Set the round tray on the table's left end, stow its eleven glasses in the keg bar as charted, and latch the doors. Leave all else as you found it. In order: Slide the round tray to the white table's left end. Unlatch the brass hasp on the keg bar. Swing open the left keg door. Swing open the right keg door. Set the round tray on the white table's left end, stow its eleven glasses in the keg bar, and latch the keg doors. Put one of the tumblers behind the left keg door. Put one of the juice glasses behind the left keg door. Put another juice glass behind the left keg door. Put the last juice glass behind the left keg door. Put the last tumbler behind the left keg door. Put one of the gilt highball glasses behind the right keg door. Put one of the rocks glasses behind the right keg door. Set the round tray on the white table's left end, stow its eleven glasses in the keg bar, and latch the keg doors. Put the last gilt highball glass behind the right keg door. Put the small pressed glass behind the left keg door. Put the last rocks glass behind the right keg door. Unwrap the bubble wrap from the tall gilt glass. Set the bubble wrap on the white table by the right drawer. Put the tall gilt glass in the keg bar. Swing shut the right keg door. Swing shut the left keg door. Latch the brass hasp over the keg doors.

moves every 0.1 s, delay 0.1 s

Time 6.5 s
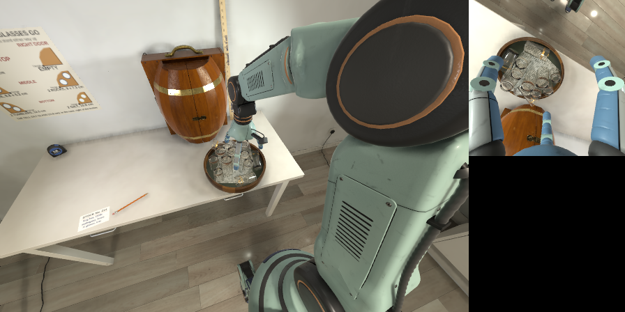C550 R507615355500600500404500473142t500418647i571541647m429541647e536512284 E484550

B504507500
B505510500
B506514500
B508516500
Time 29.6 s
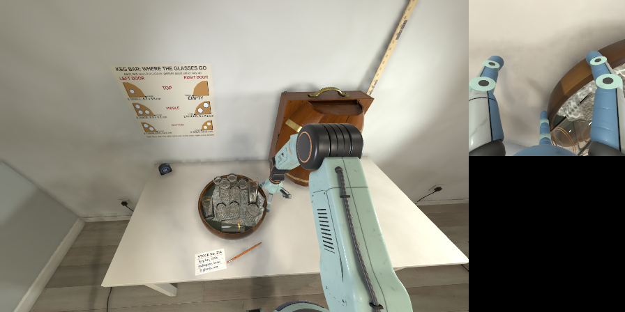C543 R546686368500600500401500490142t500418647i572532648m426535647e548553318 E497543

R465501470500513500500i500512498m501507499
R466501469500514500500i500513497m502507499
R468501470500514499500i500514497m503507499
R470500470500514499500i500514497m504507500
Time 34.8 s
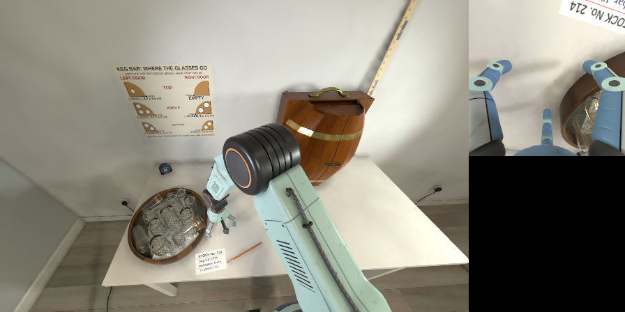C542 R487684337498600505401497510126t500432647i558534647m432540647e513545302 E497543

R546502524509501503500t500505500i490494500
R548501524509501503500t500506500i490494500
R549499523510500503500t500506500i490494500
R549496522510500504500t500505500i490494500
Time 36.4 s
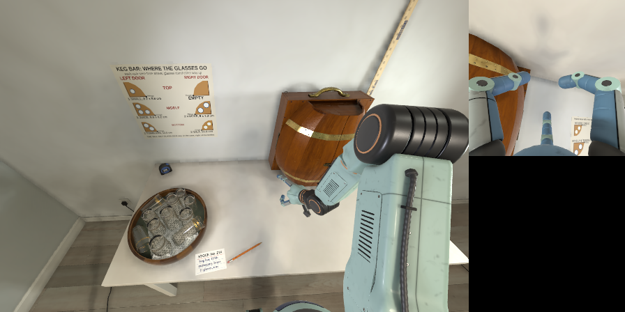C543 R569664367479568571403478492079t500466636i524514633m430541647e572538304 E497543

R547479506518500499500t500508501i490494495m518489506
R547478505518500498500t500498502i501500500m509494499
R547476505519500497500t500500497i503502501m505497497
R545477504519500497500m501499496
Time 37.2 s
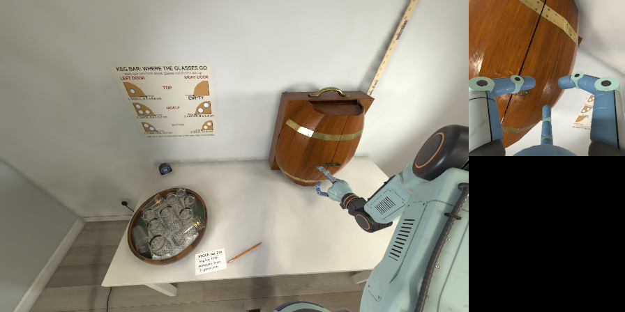C542 R609643372481522596402493482059t500472633i524514632m451528647e600547297 E497543

R546477498522499497500t500491507m510494500
R534483497517499498500m511494497
R515493498m510494492
R502499500m512493486
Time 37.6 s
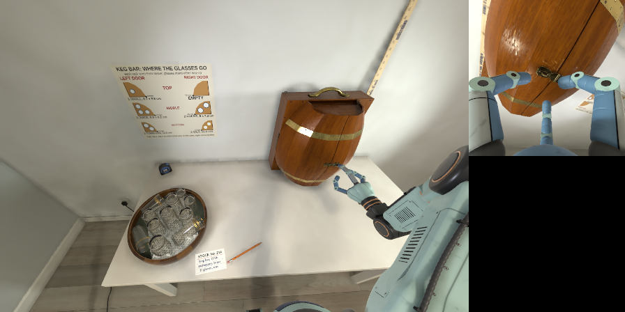C542 R623635371480500598402500480054t500463640i524514632m465520643e609554295 E497543

Rm510494489
Rt500506497i495497498m505497501
Rt500516491i486492492m512493499
Rt500504494i501501501m502499498
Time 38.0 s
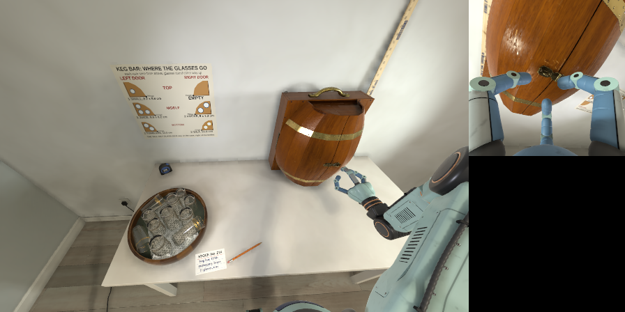C542 R623635371481500598402500481037t500470636i519511630m475514637e610554295 E497543

R499500501t500500497m498502496
Rt500497500m497502498
Rt500501500
Rt500503499i493496496m509495496
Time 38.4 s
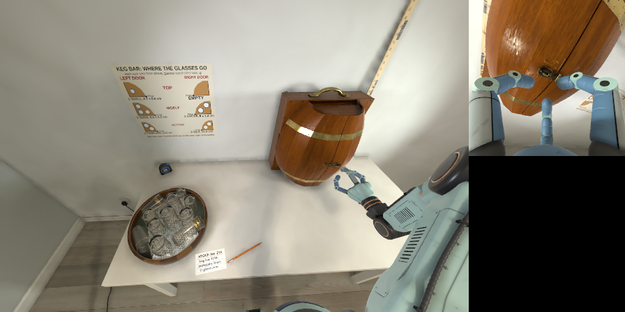C543 R623635371481500598402500481041t500471633i524514633m475514633e610554295 E497543

Rt500501500i501500500m500499500
R500501503m498501501
R501501512
R501501521
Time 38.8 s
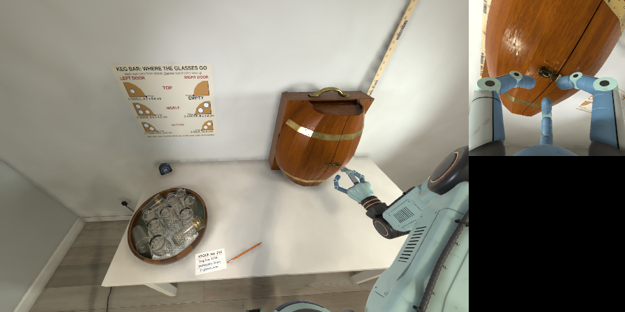C542 R623636374480500598402500480039t500472633i524513632m476514633e609555296 E497543

R501501523
R500502521
R499501517
R497500513
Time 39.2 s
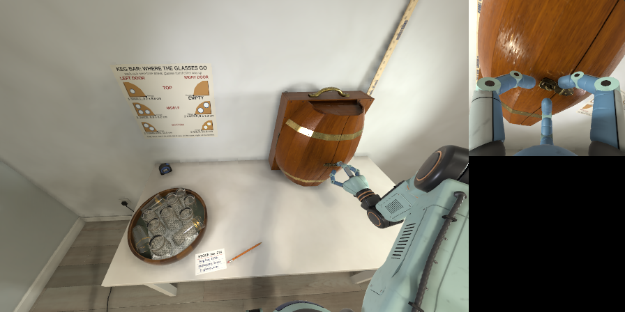C543 R623636383480500598402500480040t500472633i524514633m476514633e607557300 E497543

R494500506
R491500502
R489500501t500500501
R489500501
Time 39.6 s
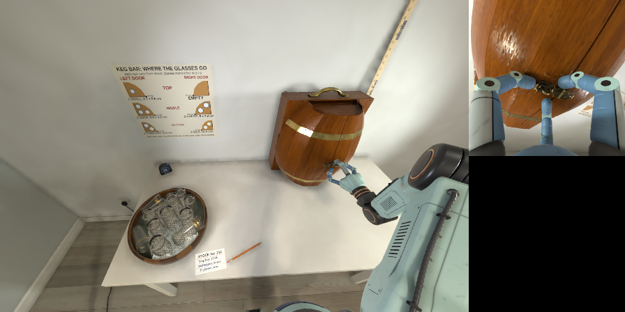C542 R621636384481500598402500481040t500471632i524514633m476514633e605557301 E497543

hold
hold
R495500502t500504500
R496500499t500505500
R496500496
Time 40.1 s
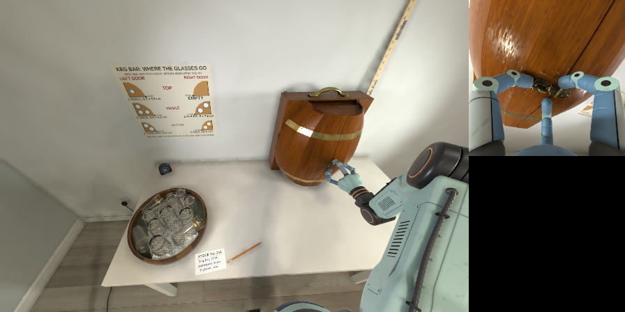C542 R619636383482500598402500482042t500468633i524514633m476514633e604556301 E497543

R497500493t500507499
R497500491t500508498
R497500490t500509497
R498500489t500510496
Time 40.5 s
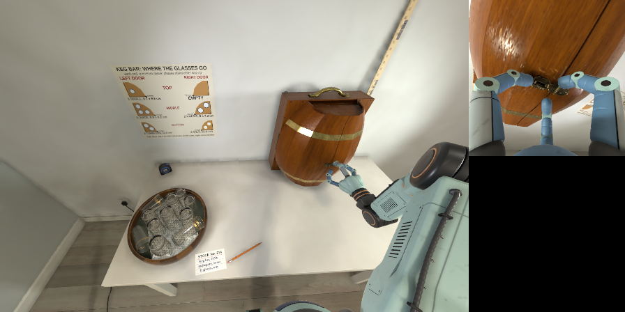C543 R619636381481500598402500481043t500467636i524514633m476514633e605556299 E497543

R498500489t500511495
R497500490t500510494
R497499493t500509494
hold
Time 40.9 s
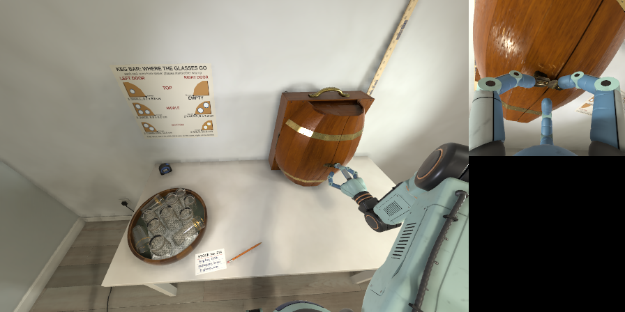C543 R619636377481500598402500481040t500472633i524514633m476514633e606555298 E497543

hold
hold
R493500500t500505497
R488500501
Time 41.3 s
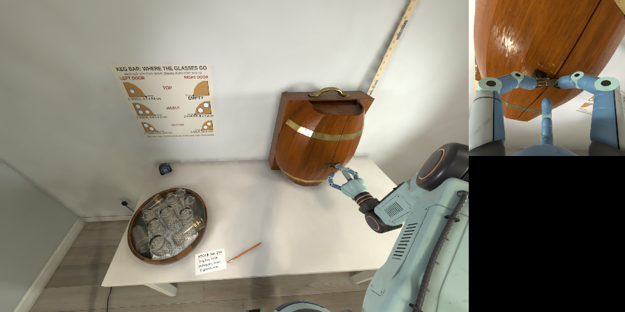C543 R619636377481500598402500481039t500474632i524514633m476514633e606555298 E497543

R485500502t500505497
R483500503
R480500504t500509498
R478500504t500512498
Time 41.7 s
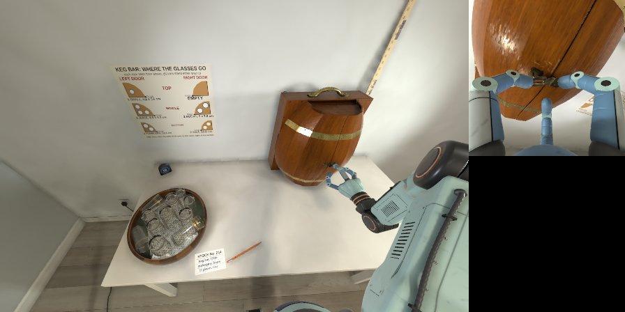C542 R616636377482500598402500482043t500467632i524514633m476514633e603554300 E497543

R477500503t500513498
R475500503t500515498
R473500504t500518498
R473501505t500519498
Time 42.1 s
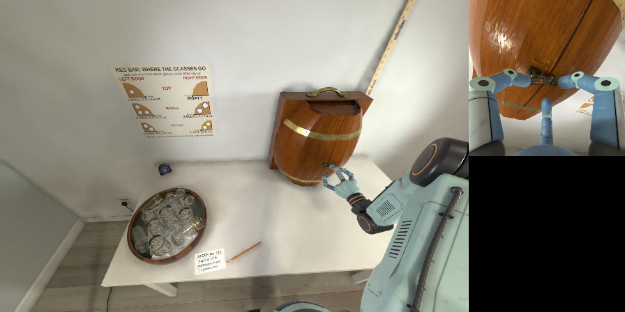C542 R611636375483500599401499483044t500466631i524514633m476514633e601552301 E497543

R478501509t500518499
Rt500515500
R492500506t500510500
Rt500508499
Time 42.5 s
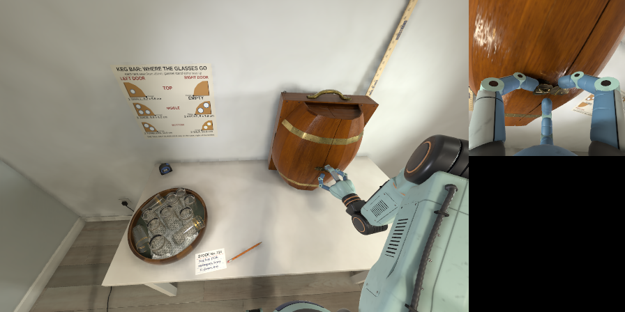C542 R607636375483500599401500483037t500477632i524514633m476514633e600552302 E497543

Rt500507499
Rt500505498
Rt500504498
R494500505t500503498
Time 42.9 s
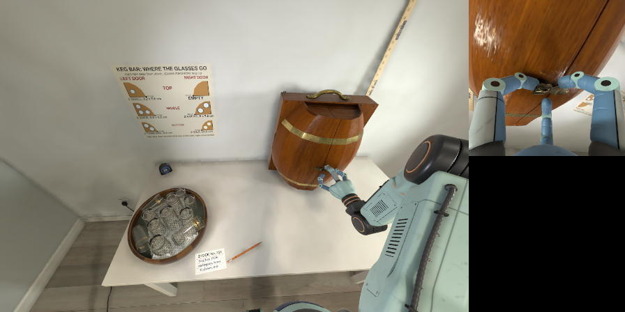C542 R607636375483500599401500483036t500478633i524514633m476514633e600552302 E497543

R494500501t500502499
R494500498t500501499
R495500495t500502498
R495500492t500502498
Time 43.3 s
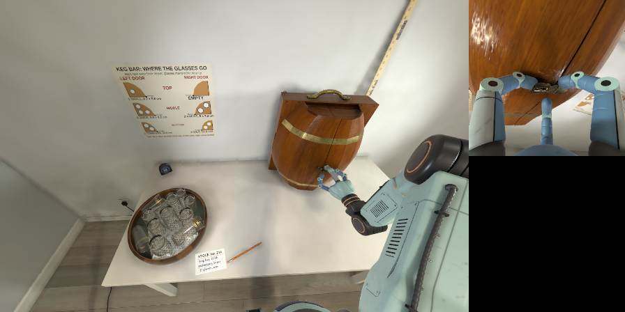C543 R606636374482500598402500482039t500474634i524514633m476514633e600552301 E497543

R494500491
R494499491t500504497
R494499491t500505496
R494499493
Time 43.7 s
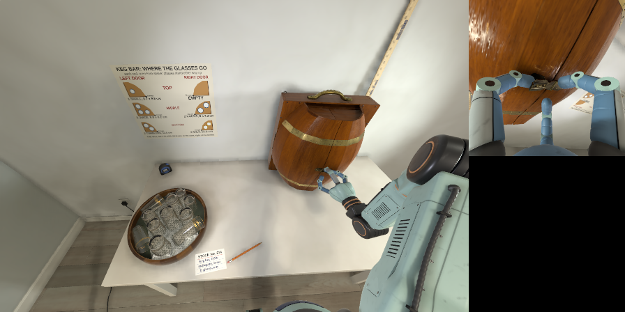C543 R605636371481500598402500481041t500470635i524514633m476514633e601551300 E497543

R495499495t500507495
Rt500509495
Rt500510494
hold
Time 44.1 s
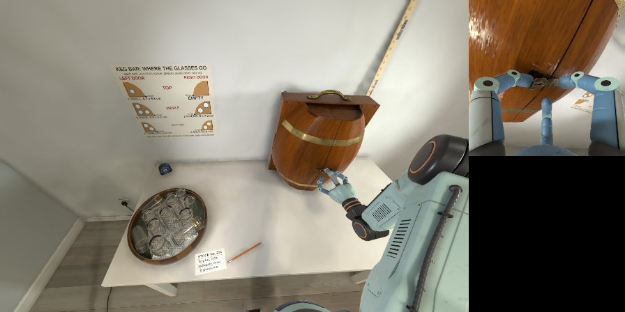C543 R604636370481500598402500481042t500469634i524514633m476514633e601551300 E497543

R496499497t500511493
R493499495
R491499493t500512493
R489500493
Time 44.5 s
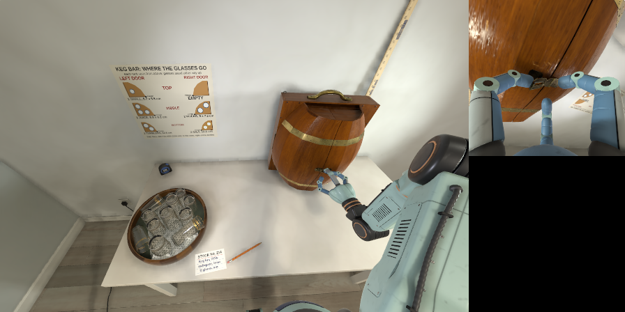C543 R603636370481500598402500481042t500469633i524514633m476514633e600551300 E497543

R490500494t500508495
R491500496t500505497
R493500497t500503499
R495500497t500502500
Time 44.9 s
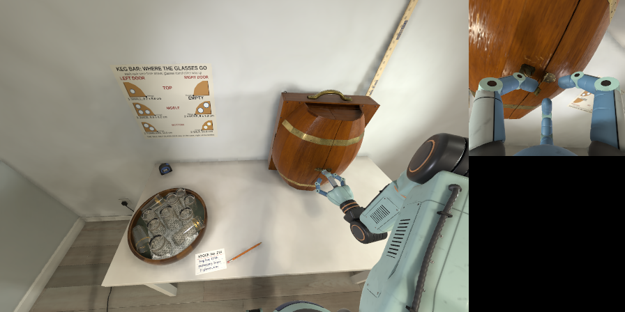C543 R600636368481500598402500481036t500477628i524514633m476514633e600551300 E497543

Rt500501501
Rt500501501
Rt500500501
Rt500500501
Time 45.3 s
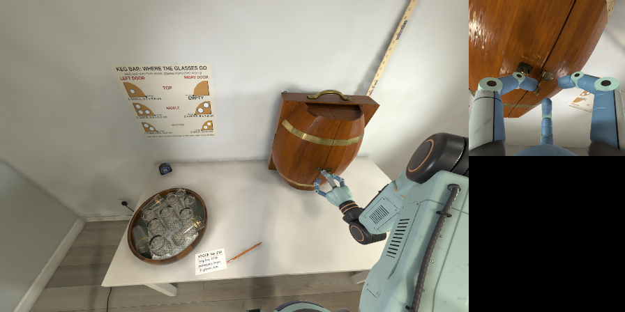C542 R600636367480500598402500480038t500475631i524514633m476514633e600550301 E497543

Rt500500501
R499500500
Rt500501500
Rt500500499
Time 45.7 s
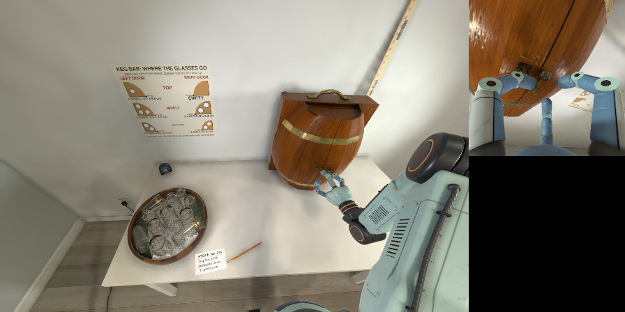C542 R599636368480500598402500480039t500474632i524514633m476514633e600550301 E497543

R500500500500499500500t500501500i495498500m505497500
R503500502500498500500t500500501
R505500503500498500500t500500501i495498500
R505500504500497500500t500499500i496497500m505497500
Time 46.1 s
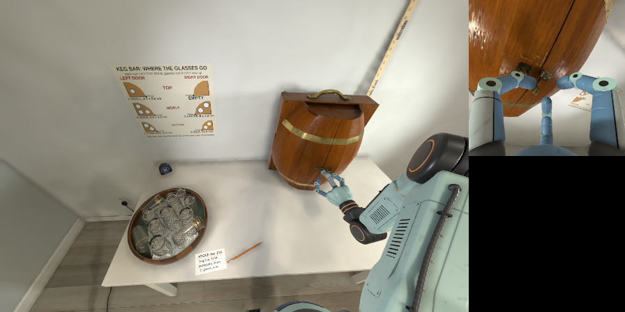C542 R600636368479500598402500479033t500474633i520512633m479512633e601551300 E497543

R505500504500497500500i496497500m505497500
R506500504500497500500i496497500m505497500
R505500503i495497500m505497500
Ri495497500m505497500
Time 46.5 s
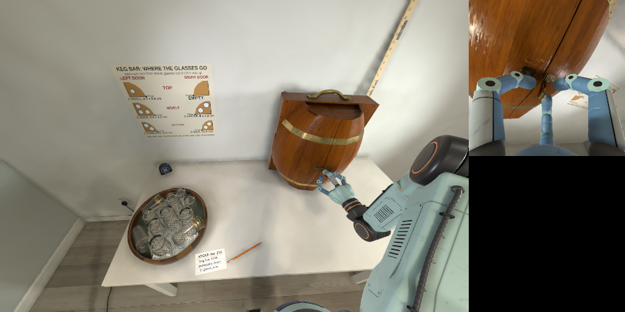C543 R602636370474500597403500474026t500473633i516509633m485509633e602552300 E497543

Ri495497500m505497500
Ri495497500m505497500
Ri495497500m505497500
Ri495497500m505497500
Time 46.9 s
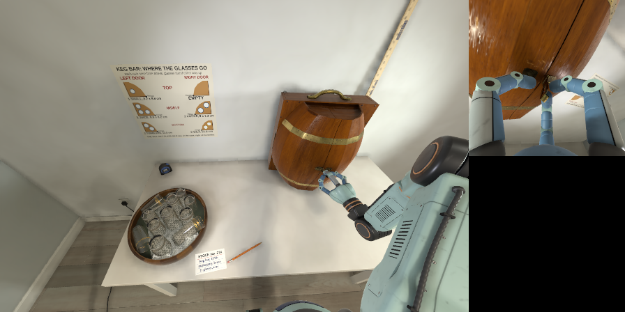C542 R603636370474500597403500474017t500473633i510506633m491505633e602552300 E497543

Rt500494501i495497499m501500499
Rt500495501i498499498m502499498
Rt500502499i493496494m507495494
Rt500510496i487492488m514492488
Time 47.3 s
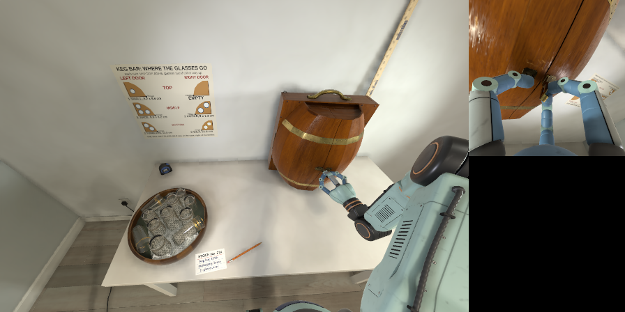C542 R603636370474500597403500474016t500469633i507504633m493505633e602552300 E497543

Rt500514493i482489482m519489482
Rt500510495i483490483
Rt500499504i498500502m499503502
Rt500499505i498502502
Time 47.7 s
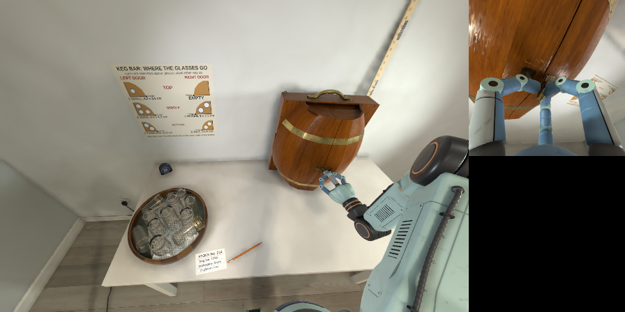C543 R602636370474500597403500474003t500482627i506500631m495499630e602552300 E497543

Rt500503501i493499496m507499496
Rt500512495i485492487m516492488
Rt500504501i498499499m503499500
Rt500499502m501501500
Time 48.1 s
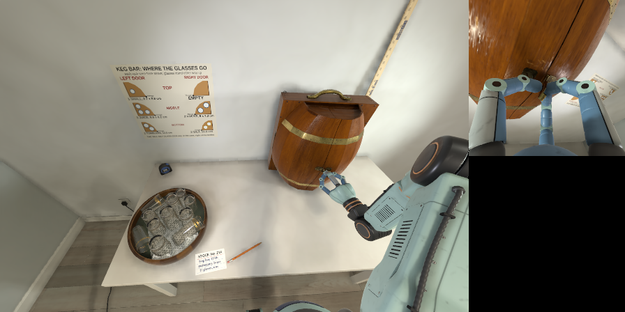C543 R603636370474500597403500474001t500486630i505502632m495501632e602552300 E497543

Rt500504499i491496494m508497494
R499500500500499500500t500510493i484492485m515492486
R496500498t500513491i479489480m520489481
R494500495500499500500i480489481
